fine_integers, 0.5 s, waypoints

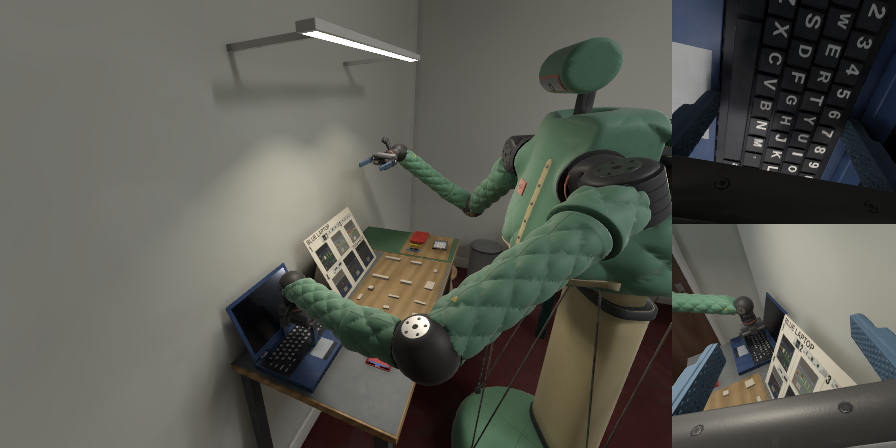R 635 -442 474, 62 77 -14, 78 -63 2, 110. L 859 168 35, 0 0 -100, 95 -33 0, 107. Base. Camera 584 939 771, 15 -91 -38, -99 -14 -6
63489,-44221,47433,-18252,-8926,-15972,11000,85931,16841,3517,25558,18202,24,10725,0,0,0

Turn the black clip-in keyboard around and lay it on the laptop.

63543,-44201,47406,-18254,-8936,-15977,11000,85926,16855,3491,25662,18266,-69,11000,10,-6,1
